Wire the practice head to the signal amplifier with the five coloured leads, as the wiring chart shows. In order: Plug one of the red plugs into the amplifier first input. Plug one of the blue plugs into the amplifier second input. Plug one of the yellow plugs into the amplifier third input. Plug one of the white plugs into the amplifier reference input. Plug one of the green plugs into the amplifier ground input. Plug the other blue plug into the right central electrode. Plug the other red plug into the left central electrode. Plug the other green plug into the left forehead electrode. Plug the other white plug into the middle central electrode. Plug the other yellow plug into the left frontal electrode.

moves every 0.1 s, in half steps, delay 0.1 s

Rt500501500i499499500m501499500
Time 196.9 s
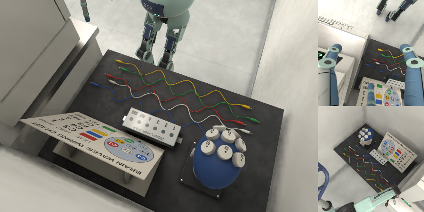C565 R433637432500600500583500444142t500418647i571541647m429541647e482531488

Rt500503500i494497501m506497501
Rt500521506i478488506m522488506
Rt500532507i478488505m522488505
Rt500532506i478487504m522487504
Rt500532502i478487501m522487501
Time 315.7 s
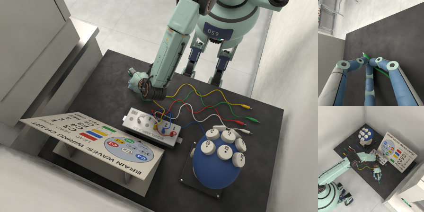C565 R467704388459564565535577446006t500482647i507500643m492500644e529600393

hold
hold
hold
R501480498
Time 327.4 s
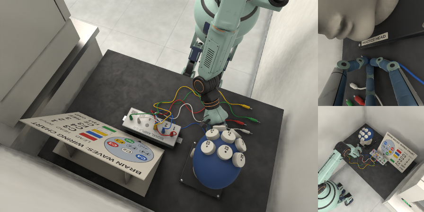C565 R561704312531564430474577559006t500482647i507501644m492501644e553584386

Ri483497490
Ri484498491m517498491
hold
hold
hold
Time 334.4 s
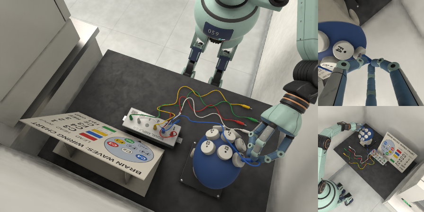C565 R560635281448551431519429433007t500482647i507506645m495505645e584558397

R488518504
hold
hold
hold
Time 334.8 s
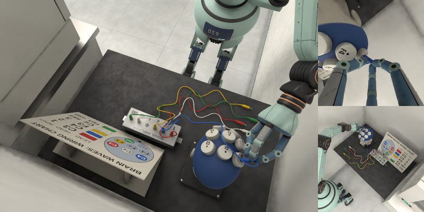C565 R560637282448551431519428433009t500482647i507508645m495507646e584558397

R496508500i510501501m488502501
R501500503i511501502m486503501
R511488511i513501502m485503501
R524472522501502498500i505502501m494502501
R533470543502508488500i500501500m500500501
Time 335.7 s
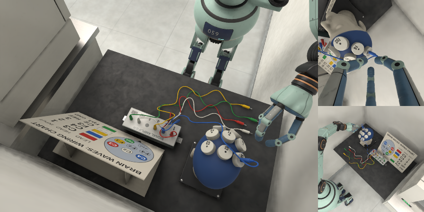C565 R567631295449561440500430429021t500482647i516509647m484509647e586549406

R515512579514540447500
R511518571514540446500
R509522566514538446500
R504526562514538447500
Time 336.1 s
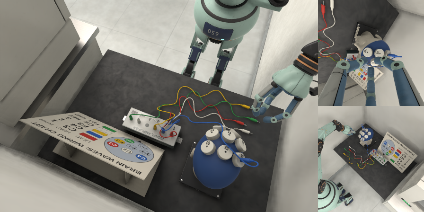C565 R571634313461582458456444430020t500482647i515509647m484509646e584542414

R502532556514538447500
R498540551514538447500
R495546545514538446500
R494552538514538446500
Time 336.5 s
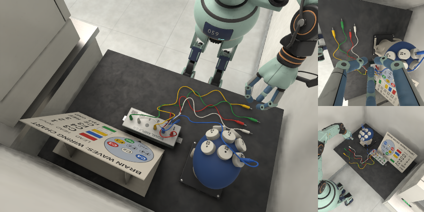C565 R573641325486596474422473444020t500482647i515509647m484509646e579540418

R490558532514540446500
R487562527514538447500
R487564523513538449500
R485568518513538449500
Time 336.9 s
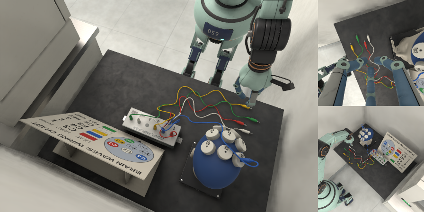C565 R572653333519597483406513469020t500482647i515509647m484509646e571543414

R484574515512538447500
R483578511511538449500
R484582509511538449500
R485588505510536450500
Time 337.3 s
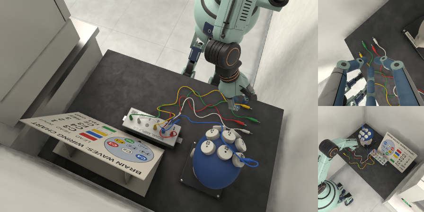C565 R570668336549585481413550499020t500482647i515509647m484509646e559553405

R487590501509534454500
R494584493507526464500
R502574488506518474500
R510556485503510486500
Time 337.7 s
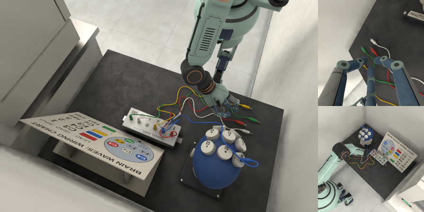C565 R568686336569567472436574521020t500482647i515509647m484509646e547571395

R511538483
R509520488
hold
hold
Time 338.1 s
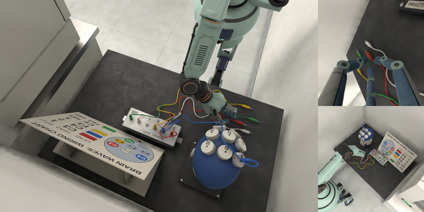C565 R570695333572563470442578525020t500482647i515509647m484509646e545581391

hold
R514506503499502502500
R531512503499504502500
R540516502499506502500
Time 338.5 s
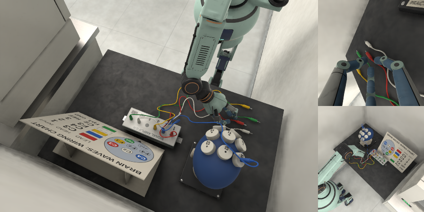C565 R572696333571564469442577526020t500482647i515509647m484509646e546581390

R537520499501506503500
R527524497499506502500
R516528498
R507524498
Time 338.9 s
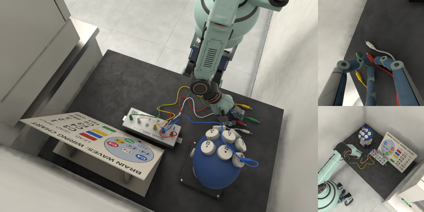C565 R579701333569564466442577528020t500482647i515509647m484509646e550582388

R501518498
R500510500
hold
Ri500503500m500504501
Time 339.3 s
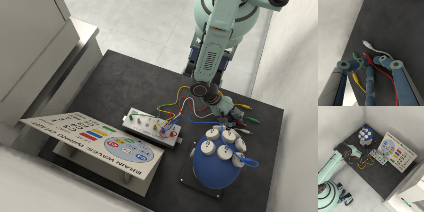C565 R579703332569564466442577528018t500482647i515506646m485506646e550584387

Ri500504501
Ri490497499m510497500
Ri484494494m515495495
hold
Ri490496495m511497495
Ri491499496m510499496
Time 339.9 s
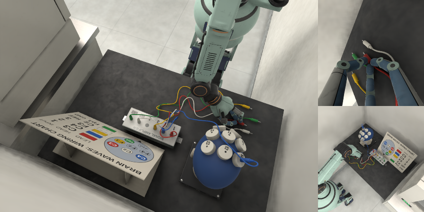C565 R580704332569564466442576528008t500482647i508502645m491502645e550585387

Rm509499496
hold
hold
hold
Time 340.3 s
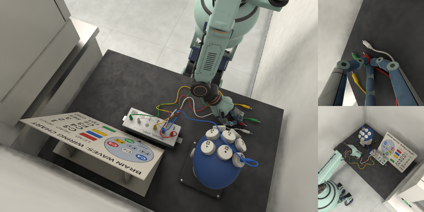C565 R580704332569564466442577528007t500482647i508502645m492502645e550585387

Ri492500496m509500496
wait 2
Ri486495492m514496491
Ri486495491m515495490
Rm514496491
Ri487498492
